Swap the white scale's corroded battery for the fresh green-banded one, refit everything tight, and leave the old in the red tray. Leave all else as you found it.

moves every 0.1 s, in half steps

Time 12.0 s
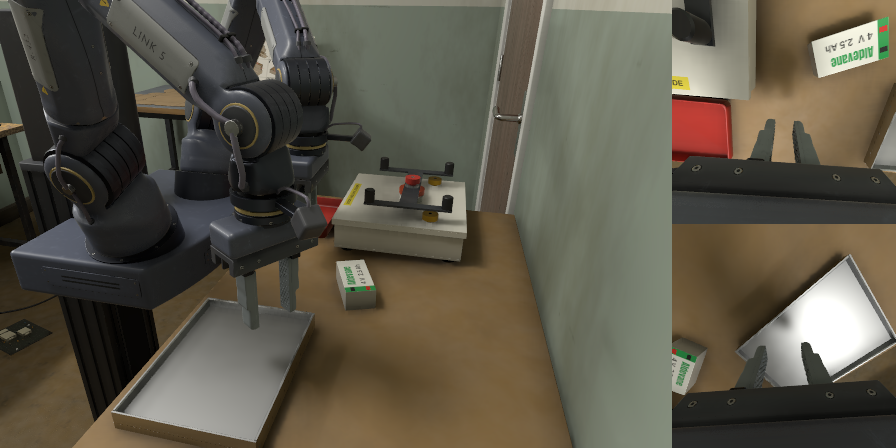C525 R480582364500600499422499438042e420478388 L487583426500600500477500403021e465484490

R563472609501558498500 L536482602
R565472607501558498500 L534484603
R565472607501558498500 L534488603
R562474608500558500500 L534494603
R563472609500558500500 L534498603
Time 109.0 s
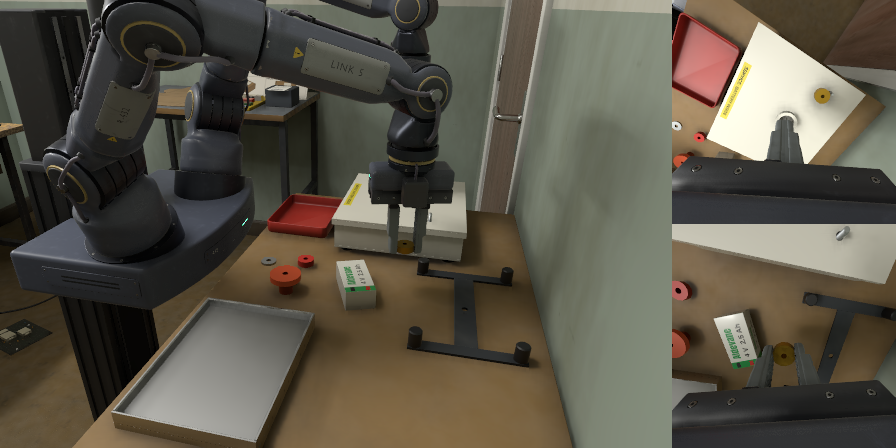C525 R523581400500600501600500503025e452500376 L530559463500600501598500521000e462480496

hold
R499498502500500500500 L505506507500518500540
R497498500 L512514510500538500540
L523524516500558500540
L531532523498576499540
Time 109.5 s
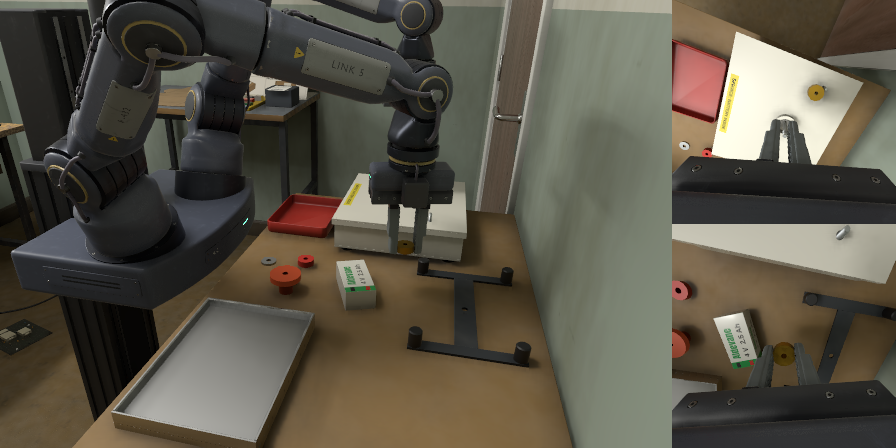C525 R523581400500600501600500503025e452500376 L533562465500600501600500496016e465481498

L532536524498584499500
L533534522500584500500
L532532521500582500500
L532532521500582500500
L528526520500568500500
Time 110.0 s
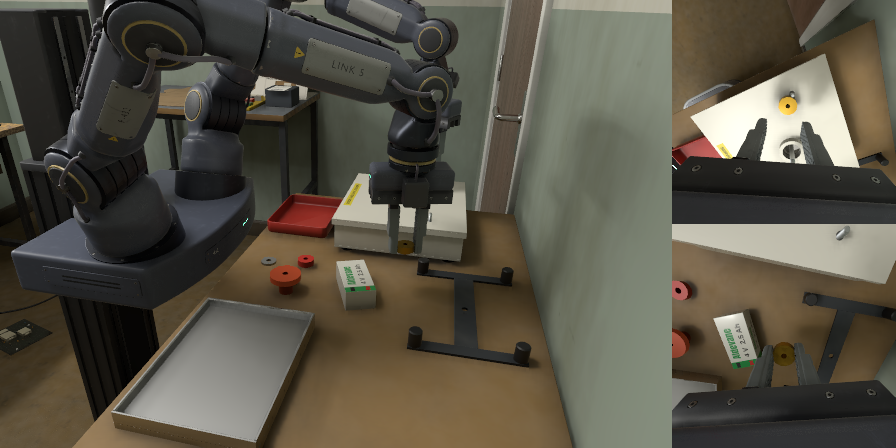C525 R523581401500600501600500503025e452500376 L543571471500600500568500427042e476486503

L519518515500548500500
L509510508500526500500
L500502503500508500500
hold
hold
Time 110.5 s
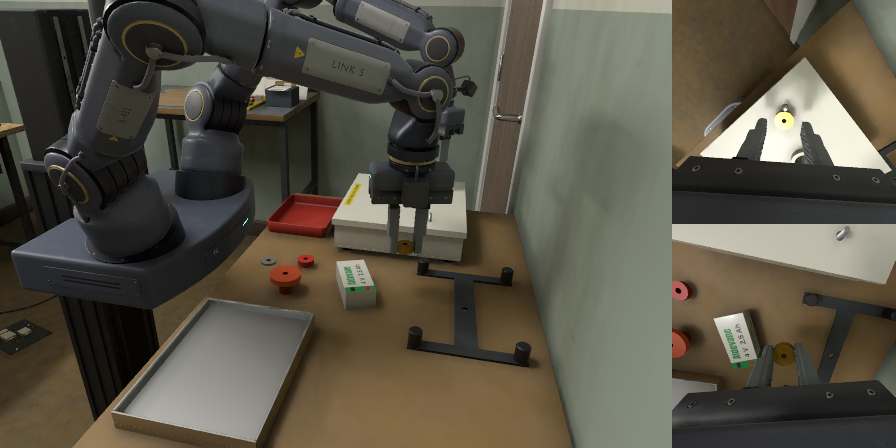C525 R523581401500600501600500503025e452500376 L546574473500600500549501413042e479488504

L497508500
L497518500
L497528500
L497532500
L497526500
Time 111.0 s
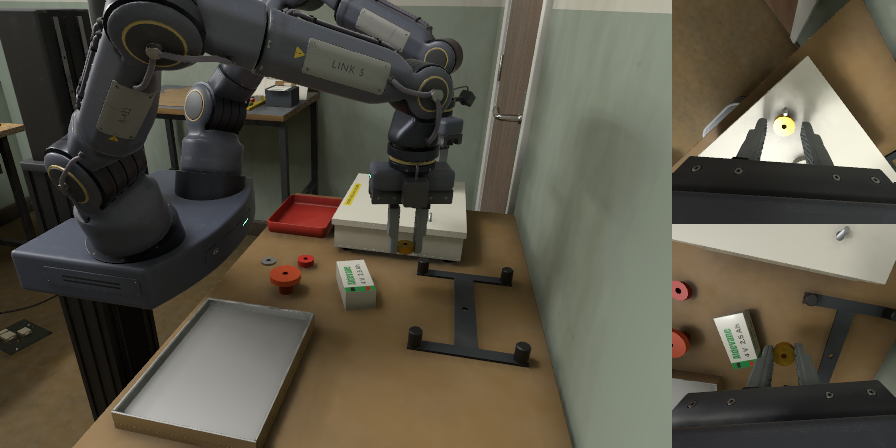C525 R523581401500600501600500503025e452500376 L545580473500600500550501413042e480489503

L497516500
L499504502
hold
L499498502498500499460
L499498502500500500460
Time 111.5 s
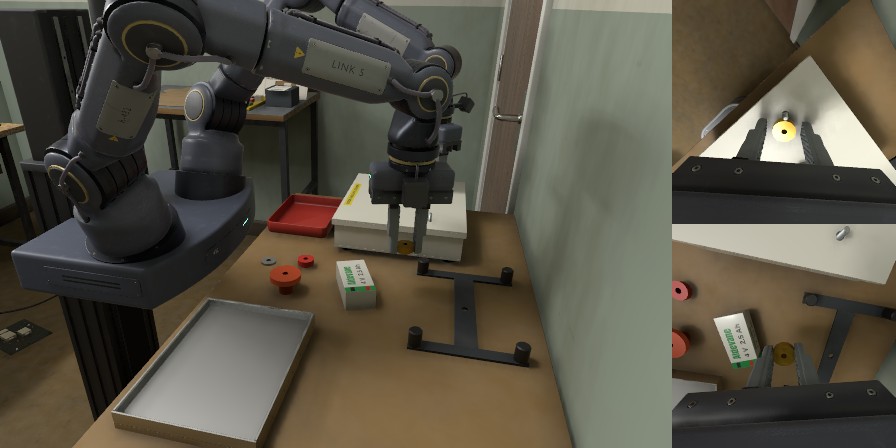C525 R523581401500600501600500503025e452500376 L545582473500600500550500413042e481490503

L499498502500500500460
hold
L497500500500500500464
hold
hold
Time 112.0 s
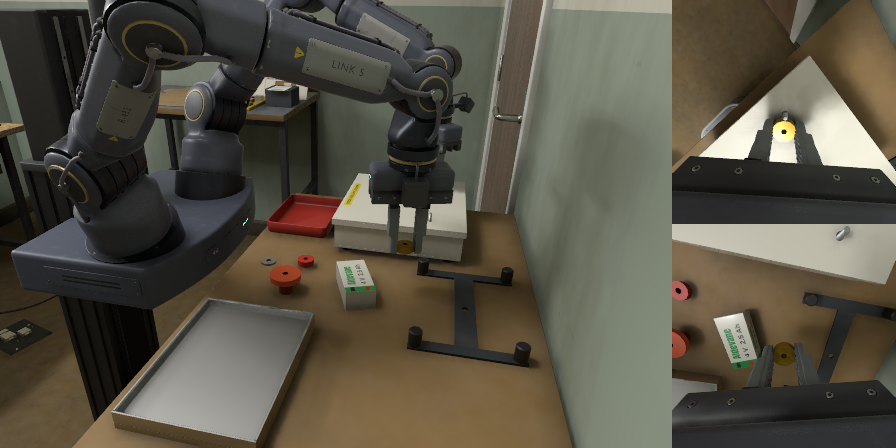C525 R523581401500600501600500503025e452500376 L545582473500600500550500413025e481490503

hold
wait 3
R492502488500506500500 L499484502
R483508473500512500500 L499466502
R472516449500522500500 L497438500
R460522429500532500500 L493420499
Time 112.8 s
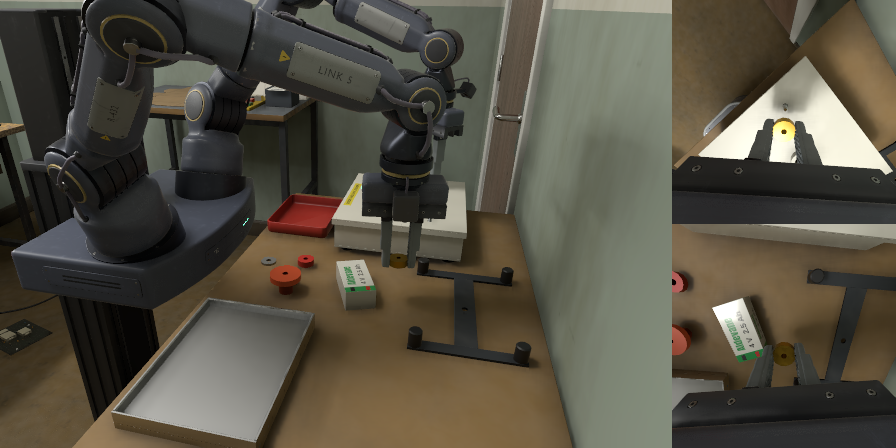C525 R519584392500600501600500491025e449499374 L545573472500600500550500413025e479488504

R453526415498538499500 L479422491500494500500
R450530410498540499500 L462436480500486500500
R453534412500540500500 L437452464500482500500
R460536429500536500500 L416470452500482500500
R476538457499526502500 L408490448500480500500
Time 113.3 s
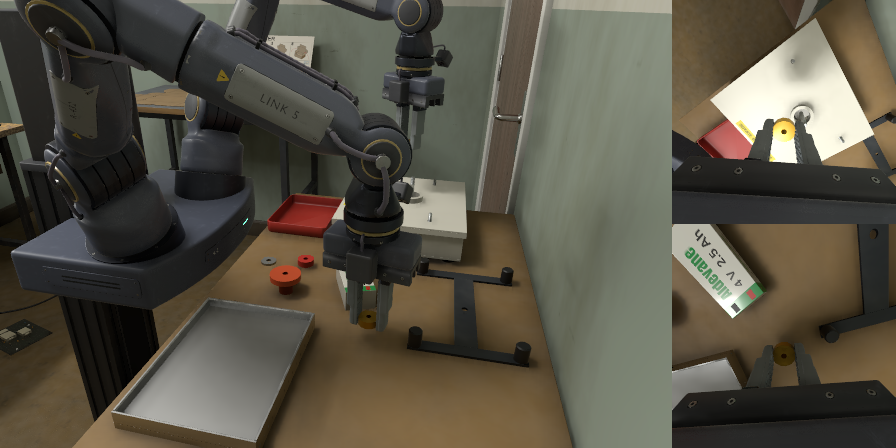C525 R507594370500600501590500457025e439497367 L530559463500600500561500421025e468480505

R490536481499516502500 L407504447500480500500
R497526495 L407518447499480502500
R497516500498502499500 L410526449499480502500
L408528448500480500500
L408530448500480500500
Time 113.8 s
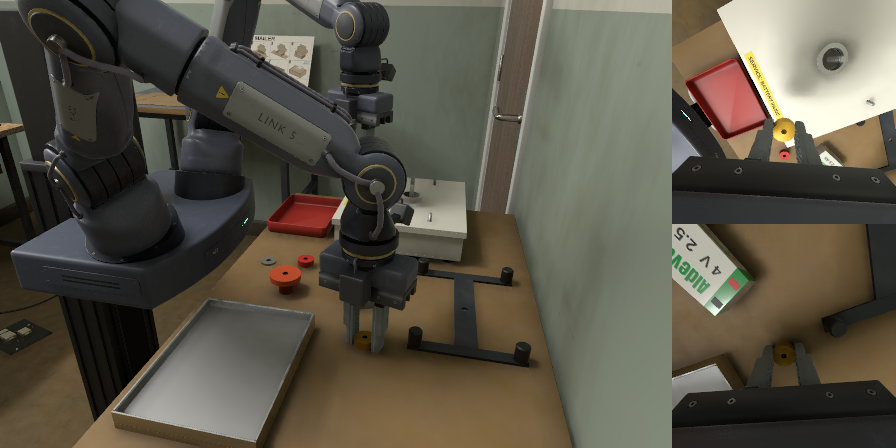C525 R507599369500600500588499452025e440499366 L508565450500600500574500433025e456476501

L411536448499480502500
L419546454499480502500
L434566464500480500500
L453584475498480499500
L473594486498484499500
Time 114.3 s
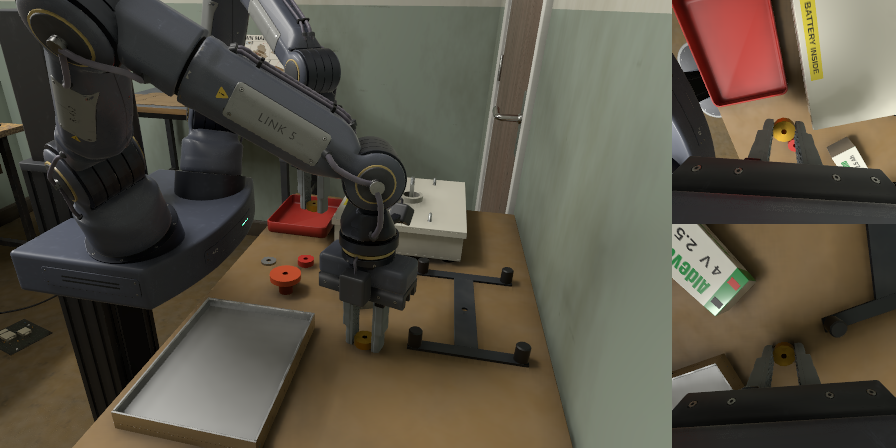C525 R507599369500600500588500452025e440499366 L487584438500600500586500449025e450478490

L488590495500490500500
L494572501
L497546503
L499526502
L500516503
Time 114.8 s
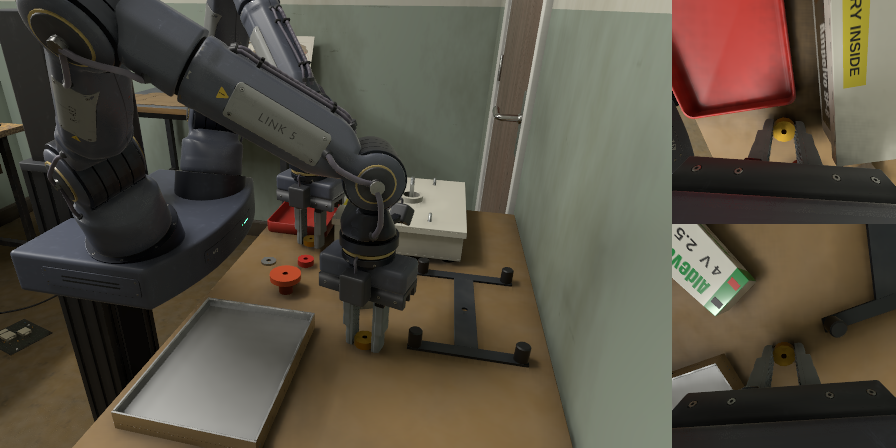C525 R507599369500600500588500452025e440499366 L487599437500600501588500452025e454483481

L500508503
hold
hold
R497504503502500501513 L499502502500500500513
hold
hold
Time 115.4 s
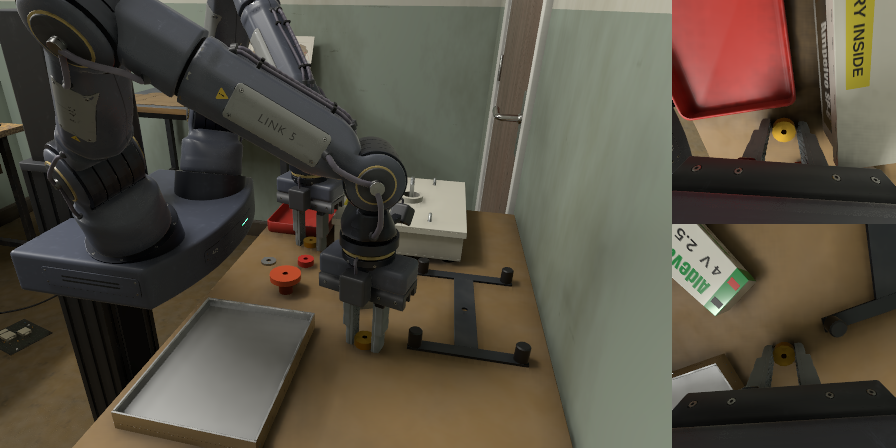C525 R507599369500600500588500452025e440499366 L487599437500600500588500452033e454483480

hold
hold
hold
hold
hold
R500492503 L500490503
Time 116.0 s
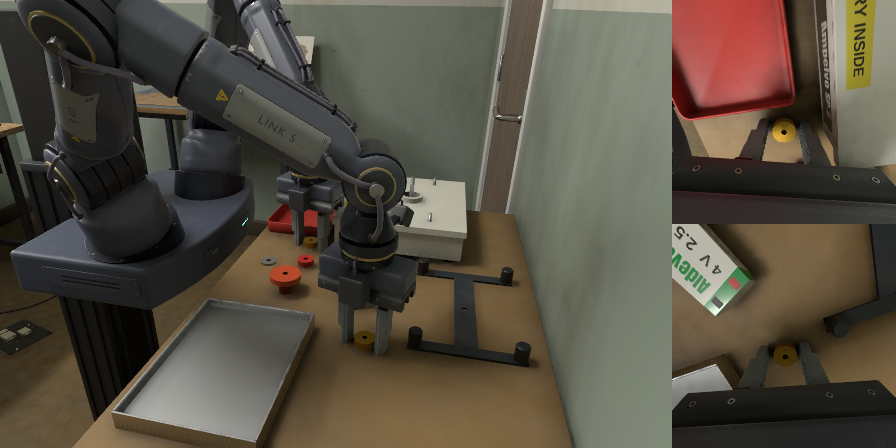C525 R507599369500600500588500452038e440500366 L487599437500600500588500452038e454483480

R500478503 L500476503
R502456507498504499522 L499454502
R503432513498510499500 L497426503
R507428532500520500500e489478517 L498412506500502500500
R517440558500530500500 L498412512500506500500
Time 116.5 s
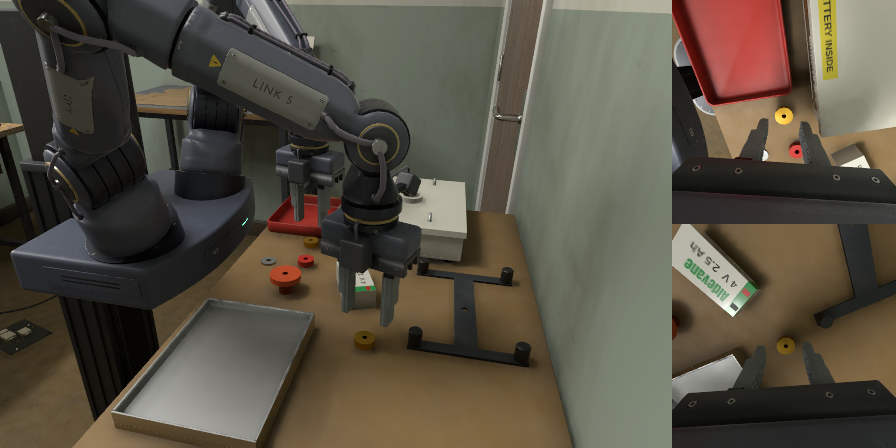C525 R508587372500600500583500445052e437495369 L487585437500600500587500452038e450478488

R526452586500536500500 L503430531500510500500
R532460606500540500500 L510458560500512500500
R536464614500544500500 L514482587500514500500
R536466614500544500500 L513494601500518500500
R536464617500544500500 L514498609500520500500
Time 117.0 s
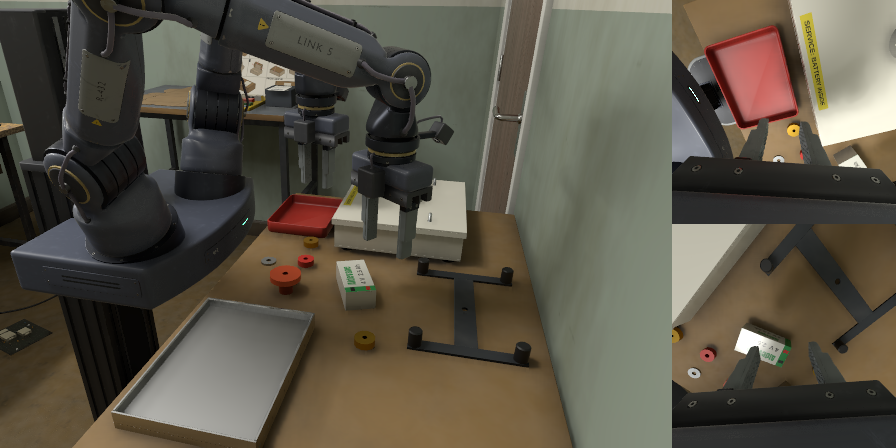C525 R517576398500600500557500418060e445491381 L489574454500600500581500441038e448473506

R533462618500544500500 L516500614500518500500
R534464613500544500500 L515500611500518500500
R534466613500544500500 L515498608502520501500
R534466616501544498500 L515498611502520501500
R534466613501544498500e546516566 L515500608500518500500
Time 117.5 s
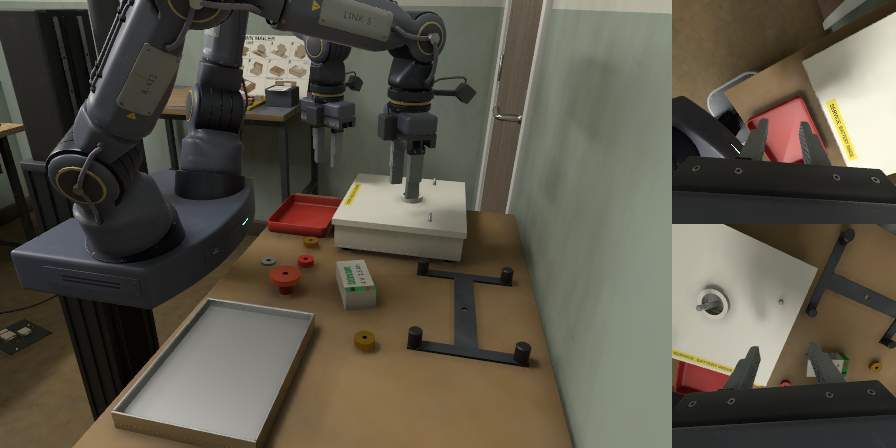C525 R525567427500600499523499403060e457491398 L494574482500600500570500428038e445472528

R532478606500542500500 L515500608501518498500
R529496597500538500500 L515498608503518500500
R522524577501534498500 L514502602503518500500
R515554551501532498500 L511508587501516498500
R508568528501526498500 L507514560500512500500
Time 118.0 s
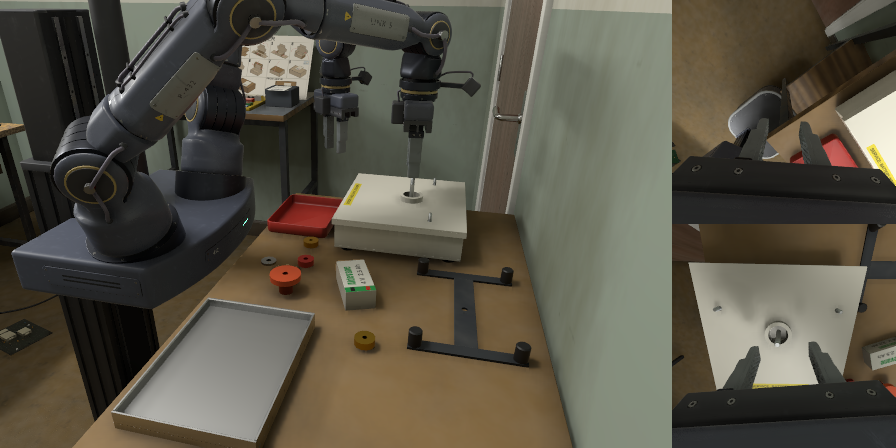C525 R533568453500600499487499401060e467497414 L498575511500600500557500418038e439474542

R501568511500516500500 L505522532500508500500
R499554502 L501522511503504500500
R498536499501502498500 L499512502503502500500
R497516497
hold
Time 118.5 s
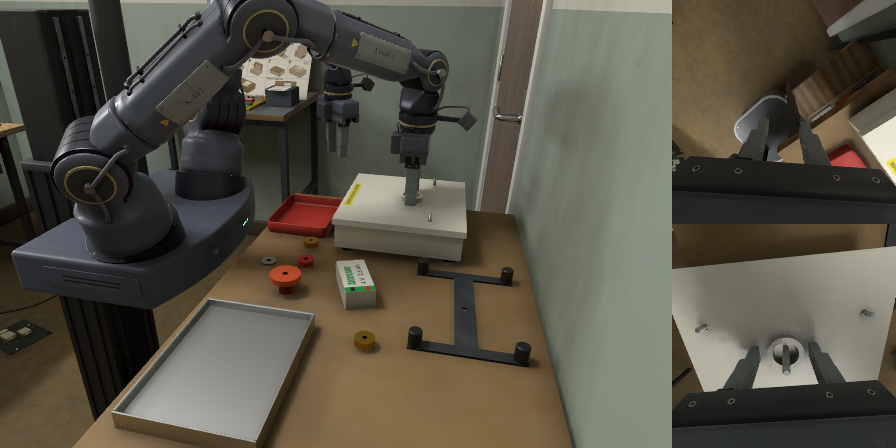C525 R534583455500600500476500403060e470501415 L499580517499600500552501415038e441474541

R498498499
hold
L498498499
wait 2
R497498497
R497498497500500500460
R497498497500500500460
R497498497500500500460
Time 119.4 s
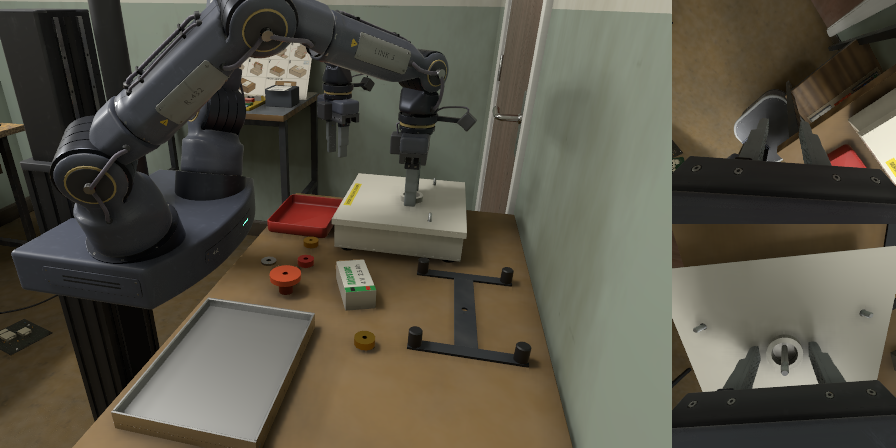C525 R534582455500600500476500403060e470501415 L499579517500600500552500415038e441474541

hold
R498498499500500500460
R498498499500500500490
R498496499500500500490
R498484499500500500490
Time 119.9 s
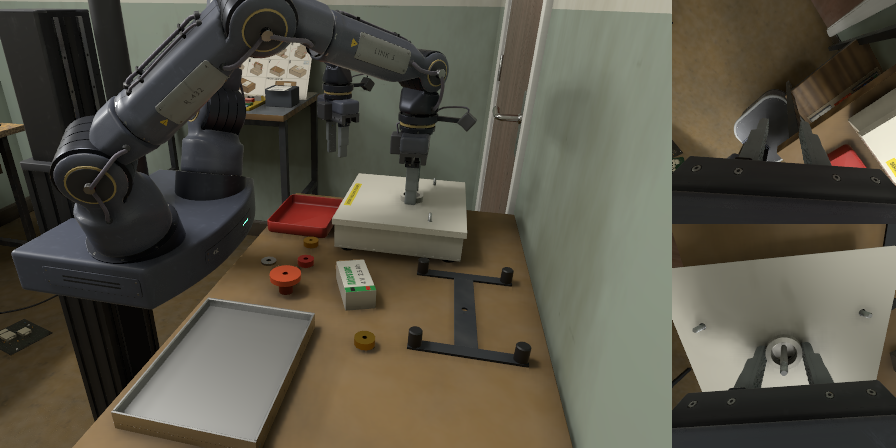C525 R534582455500600500476500403044e470500415 L499579517500600500552500415038e441474541

R498466499
R497436500
R497414500
R497406497
R496410492
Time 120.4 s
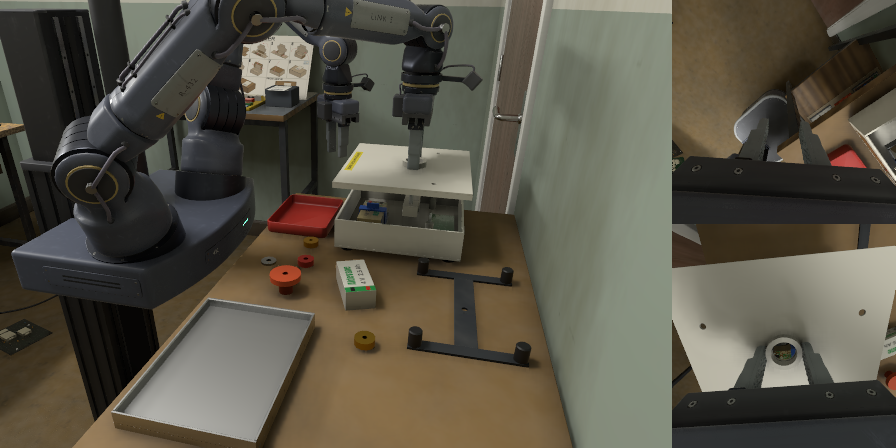C525 R534563454500600500476500403044e467496416 L499579517500600500552500415038e441474541

R494436472
R493464448e487488466
R489490419
R486502400
R483508391
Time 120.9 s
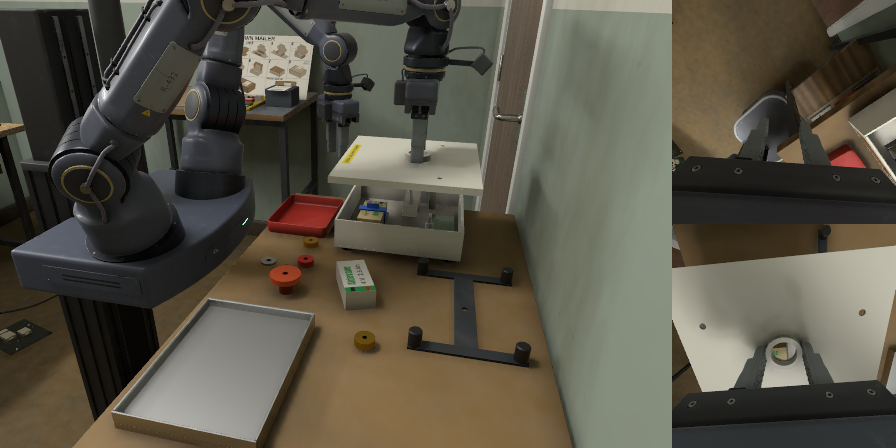C525 R532557435500600500477500403044e461492406 L499579517500600500552501415038e441473540

R485508392
R485512395
R485516392
R485520392
R485522395
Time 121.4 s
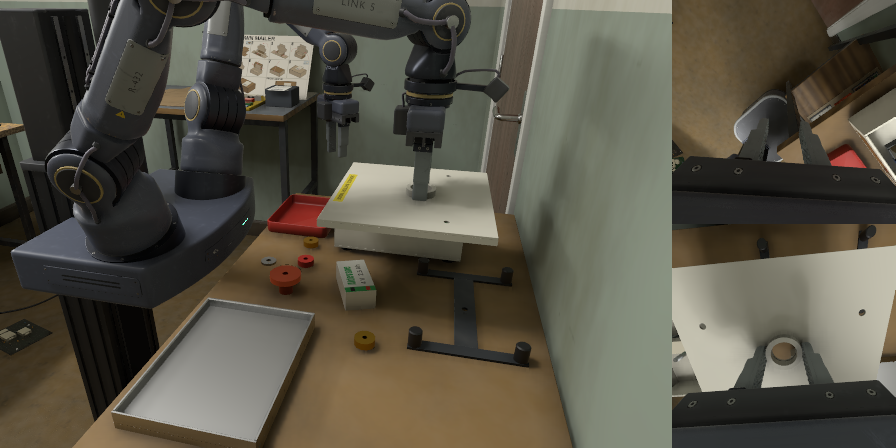C525 R529562409500600500477500403044e453490392 L499579517500600500552500415038e441473541

R485522395
R485522395
R485524392e489518457
R485524395500500500500
R487524396
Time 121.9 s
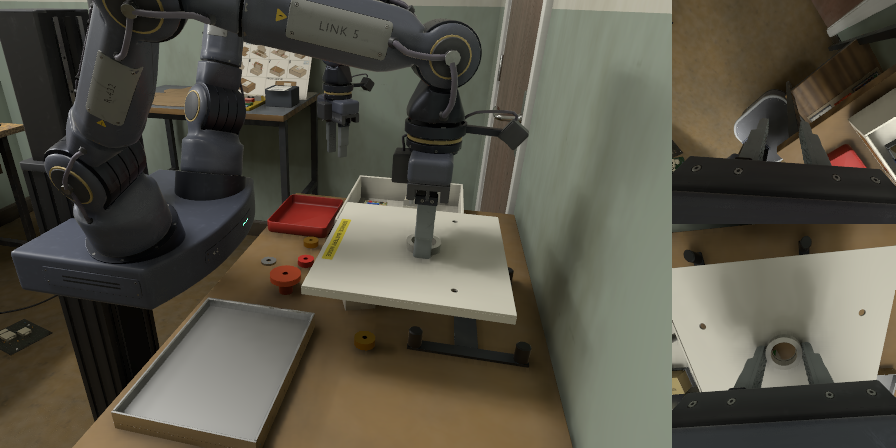C525 R525569377500600500477500403044e449493381 L499579517500600500552501415038e441474541

R487522396
R485522395
R485524395
R486524398
R485522395
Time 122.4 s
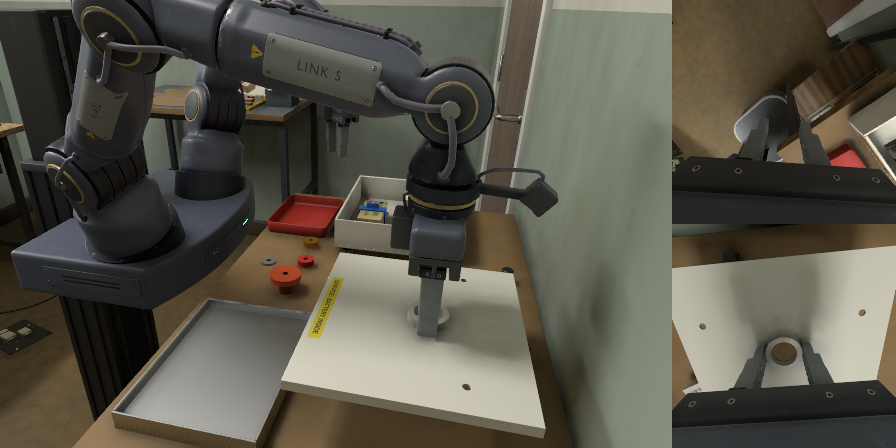C525 R522577348500600501477500403044e449500372 L499579517500600500552501415038e441473541

R487522396
R487524399
R486524400
R487526409
R489542437
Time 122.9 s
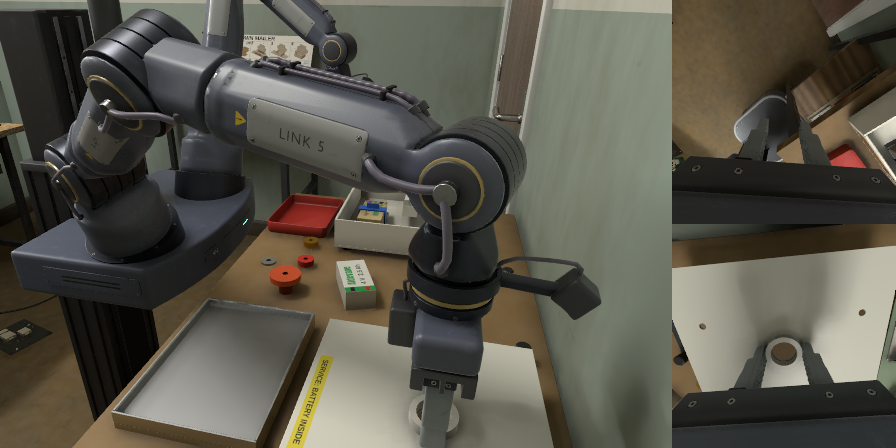C525 R519584322500600500477500403044e452514363 L499579517500600500552501415038e441473541

R495556468
R497552487
R498538499500498500500
R497524503
R497514503
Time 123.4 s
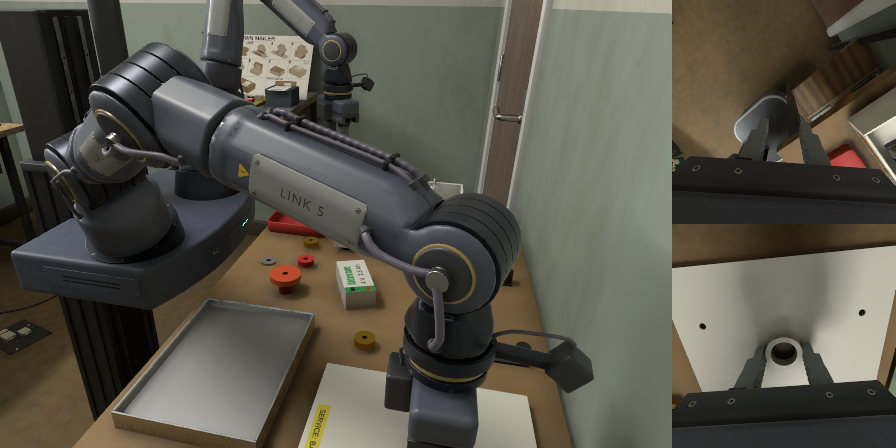C525 R519596319500600500478500403044e454521360 L499579517500600500552501415038e441473541

R499504502
R497500503500500500500
hold
hold
R499502502500500500512
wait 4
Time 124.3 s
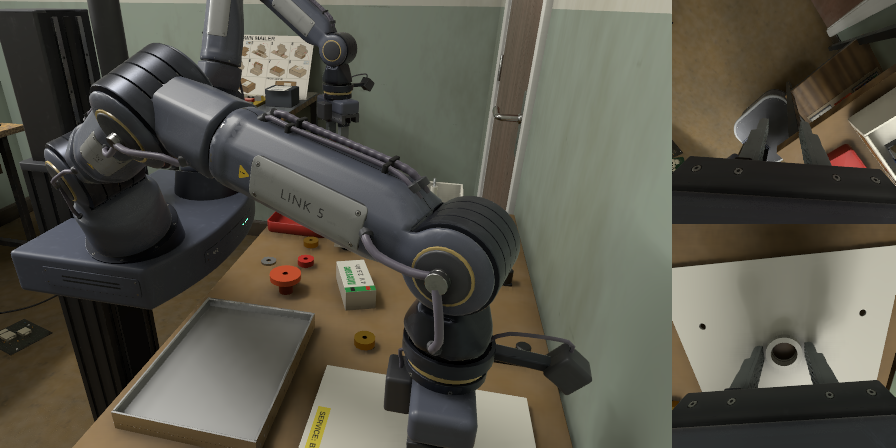C525 R519597319500600500478500403056e454521360 L499579517500600500552501415038e441473541

hold
R499498502
R499486502
R499470504500500500460
R498450512500500500460
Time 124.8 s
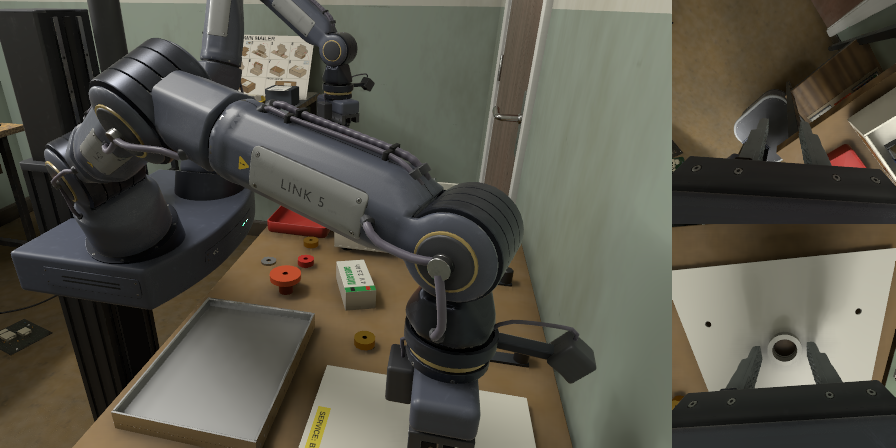C525 R519593320500600500478500403055e454520361 L499579517500600500552501415038e441473541

R497440523500500500460e486470507
R498454550500500500467
R497474580
R498484607
R496486621
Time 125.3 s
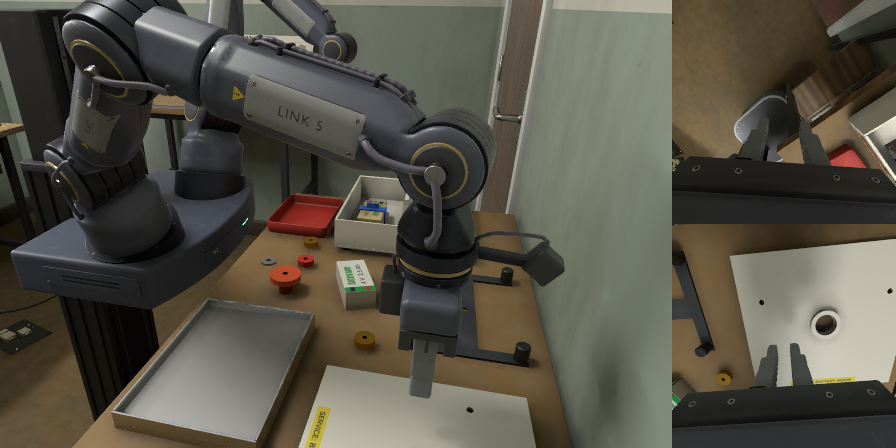C525 R518584339500600500478500403014e448507366 L499579517500600500552501415038e441473541

R496488628
R494490627
R495490626
R497488624
R497488624500502500500
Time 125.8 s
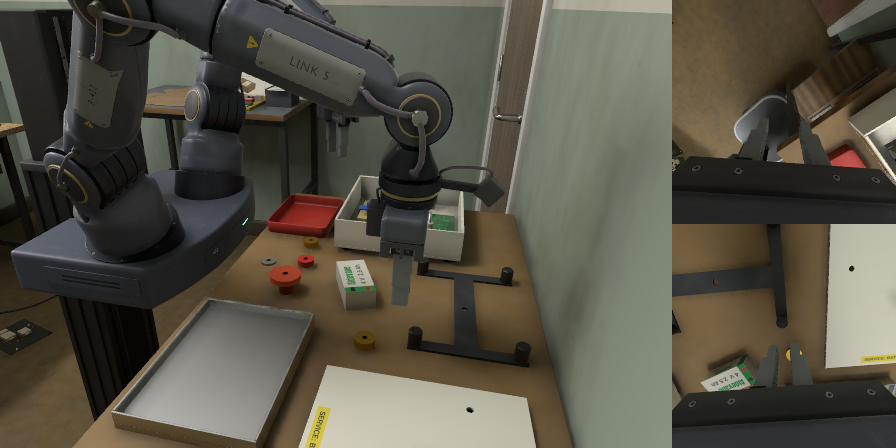C525 R518581373500600500477500403014e445494376 L499579517500600500552501415038e441473541

R495488626
R497488624e506484531
R497490624
R495490623
R497490627
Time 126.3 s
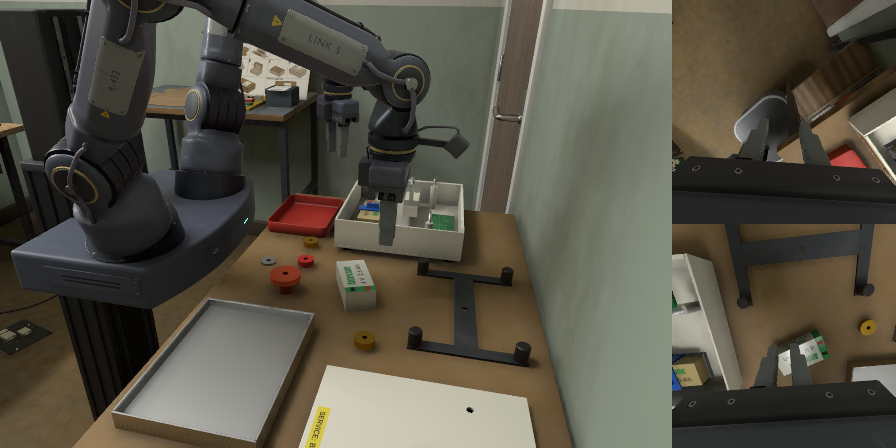C525 R517579404500600499477499403014e447489387 L499579517500600500552501415038e441473541

R497492624
R497494624
R495496626
R495496626
R497498608
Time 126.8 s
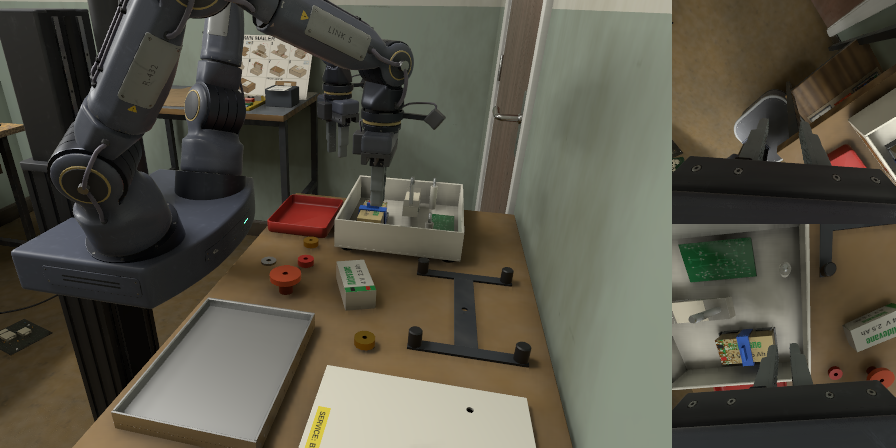C525 R516578438499600499477499403014e455488401 L499579517500600500552501415038e441473541

R498500594
R497506567
R497510539e516510515
R497506516
hold
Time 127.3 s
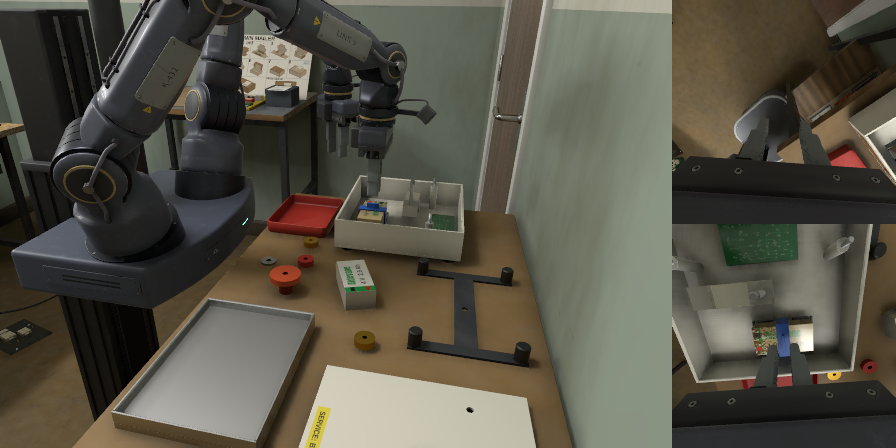C525 R516579454500600499477499403014e460490409 L499579517500600500552501415038e441473541

R498498499501500498500
hold
hold
R498508499
R497518500
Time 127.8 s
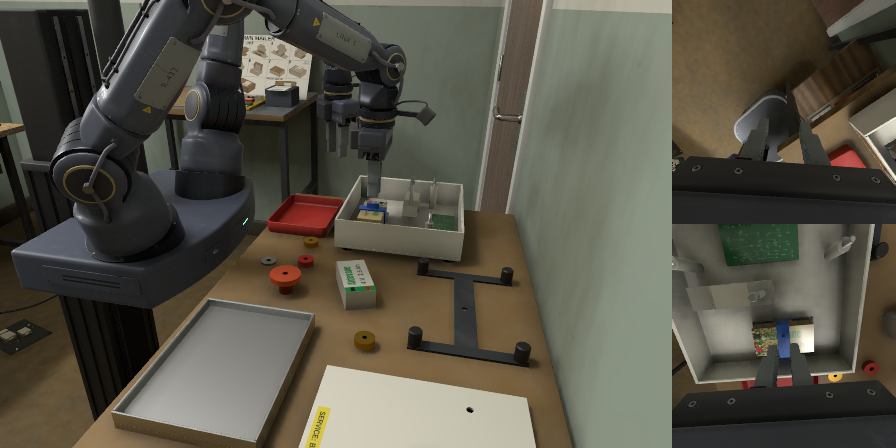C525 R516581454500600500476500403014e460490409 L499579517500600500552500415038e441473541

R497526500
R498530499
R498524499
R497512497
R496504499
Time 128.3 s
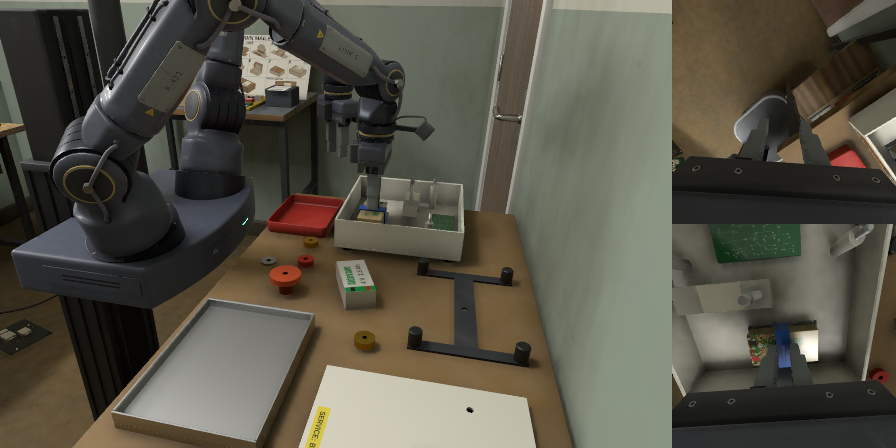C525 R516586454500600500477500403014e462492409 L499579517500600500552501415038e441473541

hold
hold
R498498499500500500486
hold
hold
hold
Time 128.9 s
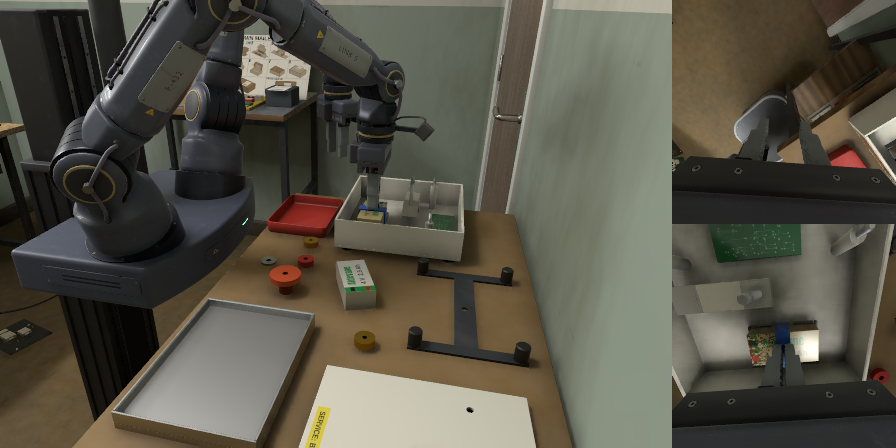C525 R516587454500600500477500403003e462492409 L499579517500600500552500415038e441473541

R498500499
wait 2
R498496499
R498494499
R498490499
R498486499
R498484499
R497490500
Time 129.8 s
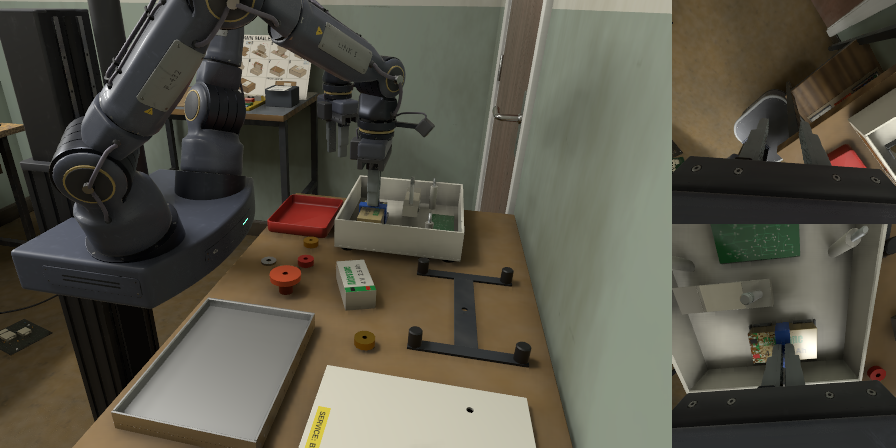C525 R516585454500600500476500403003e461492409 L499579517500600500552500415038e441473541

R497490500
R498492499
hold
hold
R497484500
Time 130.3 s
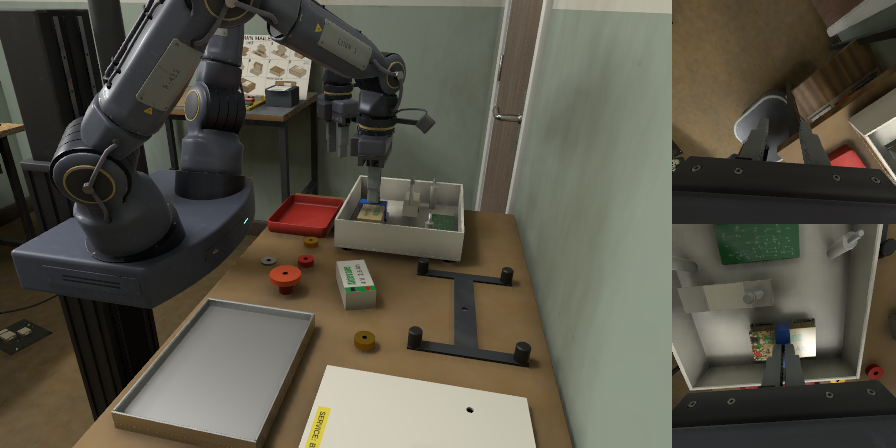C525 R516583454500600500476500403003e461491409 L499579517500600500552501415038e441473541

R497466500
R497444497
R494430492 L498496499500500500522
R485438475 L500490490500496500500
R474460453 L503482477498492499500
